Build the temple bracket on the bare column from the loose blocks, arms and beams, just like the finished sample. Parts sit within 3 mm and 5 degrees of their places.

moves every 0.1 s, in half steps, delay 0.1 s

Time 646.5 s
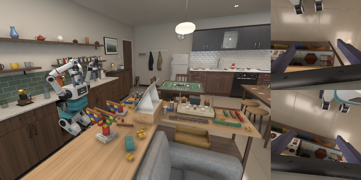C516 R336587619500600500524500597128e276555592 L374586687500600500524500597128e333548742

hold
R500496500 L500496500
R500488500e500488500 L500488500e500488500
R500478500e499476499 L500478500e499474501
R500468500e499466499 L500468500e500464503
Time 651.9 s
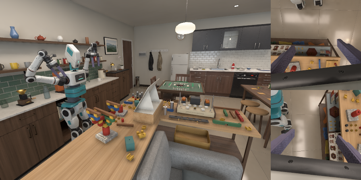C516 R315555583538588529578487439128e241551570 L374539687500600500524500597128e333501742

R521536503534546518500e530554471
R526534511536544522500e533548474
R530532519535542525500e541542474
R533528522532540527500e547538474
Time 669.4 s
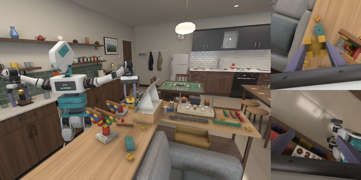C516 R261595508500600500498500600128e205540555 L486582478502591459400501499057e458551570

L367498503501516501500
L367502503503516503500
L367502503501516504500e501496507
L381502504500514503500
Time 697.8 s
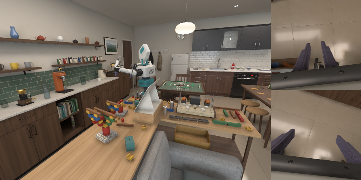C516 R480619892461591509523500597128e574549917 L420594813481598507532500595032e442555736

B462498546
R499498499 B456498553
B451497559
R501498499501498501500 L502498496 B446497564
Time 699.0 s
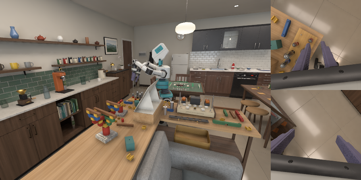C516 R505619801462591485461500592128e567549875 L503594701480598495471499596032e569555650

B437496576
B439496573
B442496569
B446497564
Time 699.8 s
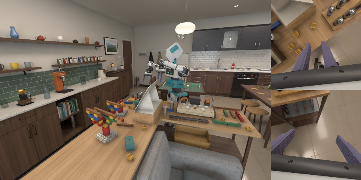C516 R550619756471591471428500569128e576549849 L587594664484598487435499576032e665555643

B474499532
B481500523
R500502500 B488500515
R499502501 L496502501 B495500507
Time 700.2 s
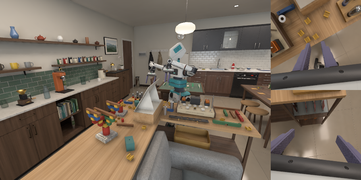C516 R561618750474591468422500562128e579549845 L607594661485598485429499570032e683555646

B505500508
B518501521
L498502494 B532501539
B544502553
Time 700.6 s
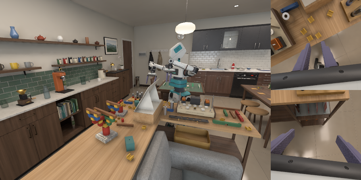C516 R559618742476591466419500558128e569549835 L609594656486598484425500566032e685555642

R498502494 L499504496 B551503561
L501502499 B553503563
B551503560
R503500500 B544502552
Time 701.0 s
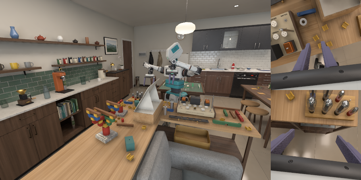C516 R548619705483591463409500542128e540549798 L614594630489598482414500551032e692555632

B532502540
R501498504 L500498503 B518501524
L501496504
R501496507 L500496506
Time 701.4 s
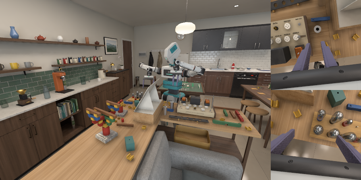C516 R546619684487591462405500532128e531549781 L619594616491598482409499542032e695555628

hold
R499500499500502500500
hold
hold
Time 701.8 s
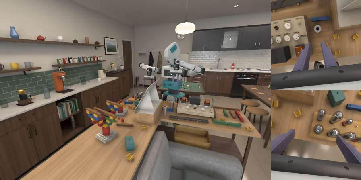C516 R546619686486591462406500533128e531549782 L619594618491598481409500542032e695555628

hold
R512504484500500500460 L519504494500500500512
R526508463500498500460 L541510483
R543514443500498500460 L568514469503500500500
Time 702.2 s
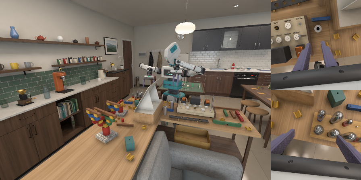C516 R548619683486591462406500533128e532549777 L621595617491598481409500542032e699557628

R554518428500498500500 L590518463504500499500
R563520415 L605520458503500497500
R572522407499496501460e540500395 L612522454504500496500
R574524405499494501470e549506395 L616524453506500498500
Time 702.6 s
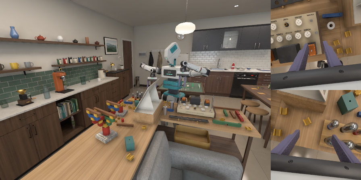C516 R561623666487592462405500532078e538549755 L642599608492598483409500542044e718563631

R572526404e556516400 L616526453506500498500
R572528404497496500500e561524406 L615524454504500496500
R569534406497494500500e565530413 L616522453504500496500
R562544416 L616522453504500496500
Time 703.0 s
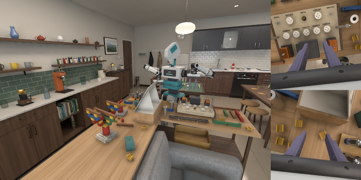C516 R577630645488592462404499528058e552554733 L668604598493599488410499543044e734569639

R552554429497496500500 L616524453504498496500
R534556451 L616524453504498496500
R517552471 L615524454504500496500
R506538486 L615524454504500496500
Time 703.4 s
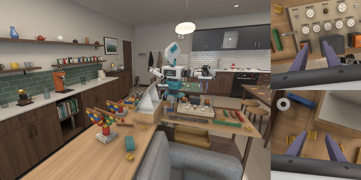C516 R587641631489591461403500526058e562563723 L694610587495600492409499542044e743572646

R503524495 L615524452503500497500
R499510499 L615526452503500497500
R497502500500498500500 L613532453504500496500
L605548455
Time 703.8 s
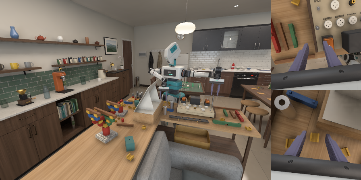C516 R588646630489591460403500526058e563565722 L720616577497600496409498542044e744573646

R500500500 L595564459502500496500
L577578466502500496500
L553586475502500496500
L529580485
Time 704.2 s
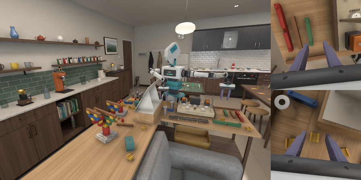C516 R588646630490591460403500525058e563565722 L740631569498600500409498542044e740573643

L513564491500500497500
L504544496
L500526497
L499510499
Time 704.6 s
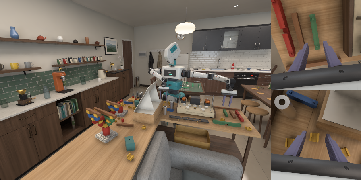C516 R588646630490591460403500525058e563565722 L743644568500600501409499542044e739575642

L499502499
hold
hold
R500512500 L499512501
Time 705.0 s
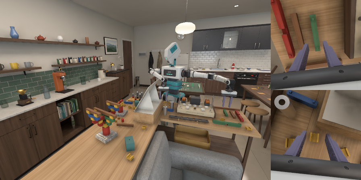C516 R588646630490591460403500525058e563565722 L743644568500600500409500542044e739575642

R500526500 L499526501
R503544500 L500542503
R504554502 L499552501
R503550500 L499548501
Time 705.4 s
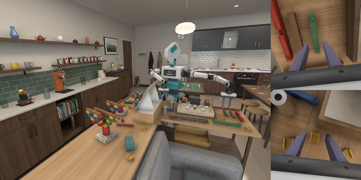C516 R588653630490591461403500525058e563568721 L743651568500600500409500542044e739576643

R500538500 L500536500
R499524501 L501522499
R500514500 L500514500
hold
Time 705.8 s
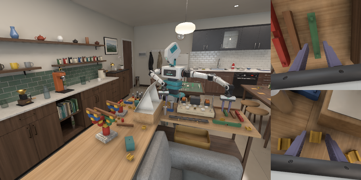C516 R588661630490591460403500525058e564574721 L743659568500600500409500542044e738577642

hold
hold
R499500501500500500463 L500500500499500499465
hold
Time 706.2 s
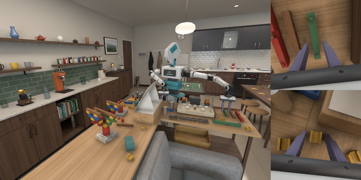C516 R588661630490591460403500525058e564574721 L743659568500600500409500542044e738577642

R500500500
hold
hold
hold
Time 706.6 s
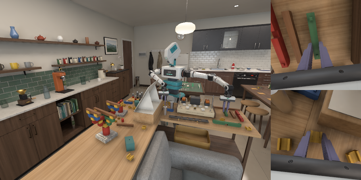C516 R588661630490591460403500525033e564574721 L743659568500600500409500542019e738577642

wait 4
L501500501
hold
hold
hold
R500486500 L500484500
R500470503500502500500 L500466500
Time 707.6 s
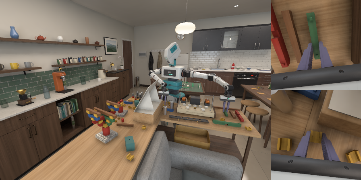C516 R588661630490591461403500525033e564573721 L743659568500600500409500542019e739577642

R492450515500512500500 L500442500500498506500
R483436532500524500500 L497418500496498511500
R468436560501540499500 L496394501494498514500
R457440584501552499500 L493380501493496517500
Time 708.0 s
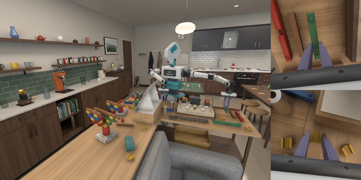C516 R586649636484591462407500538033e560563725 L743644568495600498409496541019e743574646

R450446595501560499500e471436539 L485378510495496518500
R449452599503566500500 L477382523496496517500
R449456602503568500500 L465396545496496514500
R448456605503570500500 L449416566496496514500
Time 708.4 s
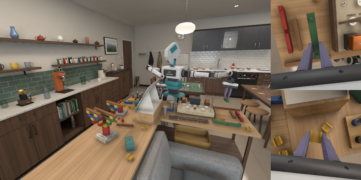C516 R576639654471591470430501571033e554553732 L740620571483598493409487539019e745573648

R448456607503570500500e490480519 L434446585496496514500e553520563
R450456606503568500500e483460544 L425476596499496514500e551528570
R453458603501564499500 L415494597502496514500e545516572
R456458601503560500500 L408500592502496511500
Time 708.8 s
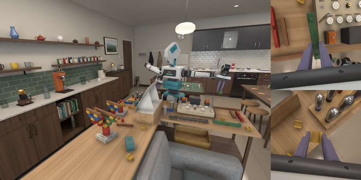C516 R565629677461591489475501597033e549544742 L726607588475596488409481536019e756576662

R462466587503548500500 L399500585501498510500
R469474568503534500500 L392502577502498509500
R477480550503524500500 L390502568504496507500e497506497
R484486533501516501500 L386502561504496504500
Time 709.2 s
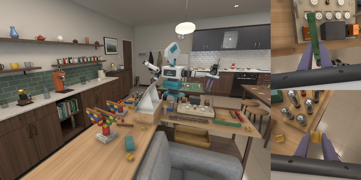C516 R556620697460591505513501599033e544537755 L702607608470594486409475533019e761578671

R493494517 L383502558504496502500
R498498504 L382502557506496500500
R500500500501500499500 L382502554506496498500
L383502552506496495500
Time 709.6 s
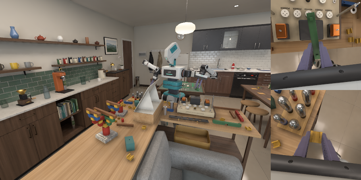C516 R555619700459591507518500598033e544537757 L677607621470595487407475528019e755575659

L385502554506496492500
L386502555508496491500
L388502554508496491500e381476411
L388502551506496489500e371464424
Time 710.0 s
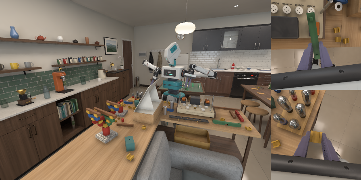C516 R555619700460591508518500598033e544537757 L651607633478597491405480524019e732570638

L389500550506496486500e356464438
L390500554506496486500
L392500553506496486500
L395500550506496486500
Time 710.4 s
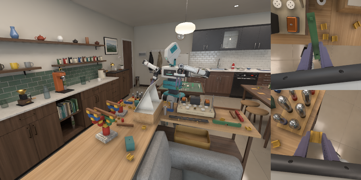C516 R555619700460591508518500598033e544537757 L627607644490599495402491520019e698563627

L409500546505498488500e376474505
L428500537505498490500e407476513
L449500524e440482513
L465500515501500499500
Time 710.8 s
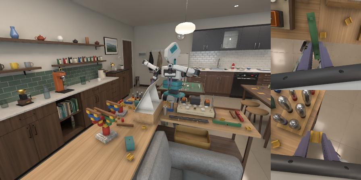C516 R555619700460591508518500598033e543537757 L608607653500600499402500518019e676558629

L483498507
hold
L500500500
hold
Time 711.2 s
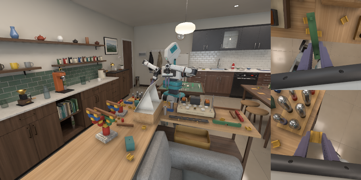C516 R555619700460591508518500598033e543537757 L605607655500600500402500518019e673557630

B499500499
B491500489
B477501473
R501498504 B463502456
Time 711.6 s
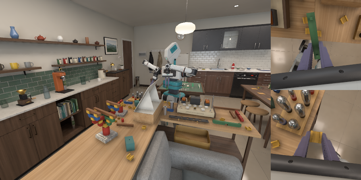C516 R555619704460591509520499598033e547537764 L604608657500600500402500520019e672558632

L501496507 B453502445
R501498504499500501500 B450502441
B453502445
B463502455
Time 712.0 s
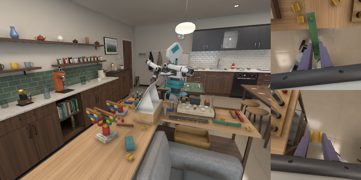C516 R564619736462591515536500593033e566537797 L604607682500600500407500536019e666557646

B476501471
L499502496 B492500488
R498502494 L498502494 B505500495
B513500489
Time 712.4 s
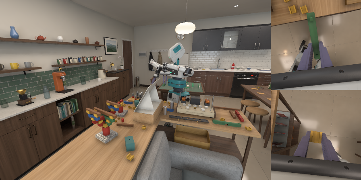C516 R569619750463591517543501590033e573537806 L606607692500600499410500543019e664557649

L499502499 B519500479
R498500504 B524499470
B530499462
L496500501 B537499455
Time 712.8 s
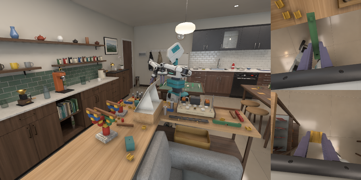C516 R559619753464591520550500587033e567537811 L592607693500600500413500550019e644557646

B543498448
B548497442
B552497436
B556496432
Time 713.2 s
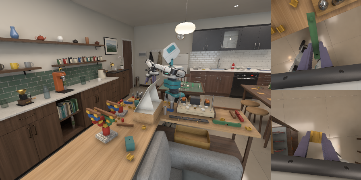C516 R540619765468591526564500577033e556537821 L561607700500600500423500564019e602557646

B559496428
R500502503 B562496424
B564495422
L500500503 B565495421
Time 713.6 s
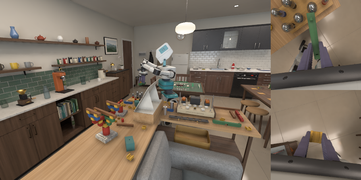C516 R517619786475591533580500560033e545537838 L522607719500600500439500580019e549557656

B565495420
B565495420
B564495422
B562496425
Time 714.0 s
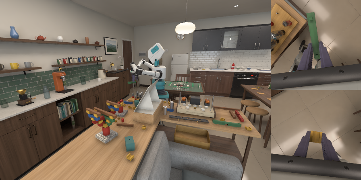C516 R498619815484591538592500539033e538537858 L487607748500600500461500592019e497557681

B559496428
B556496432
B553497436
B548498442
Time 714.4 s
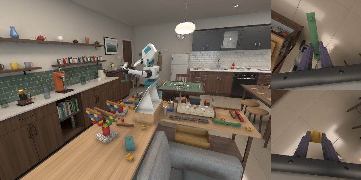C516 R488619844493591540598500518033e537537876 L462607781500600500482500598019e458557712

B542498448
R500498497 L502498496501500501500 B537498455
B531499462
B524500470
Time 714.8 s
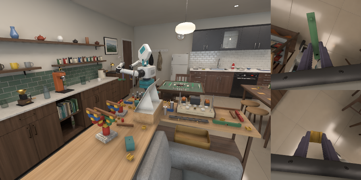C516 R484619865499591541600500502033e537537888 L449607807500600500498500600019e437557737

B518500478
B511500487
B505500495
R500498497 L500500497 B503500502
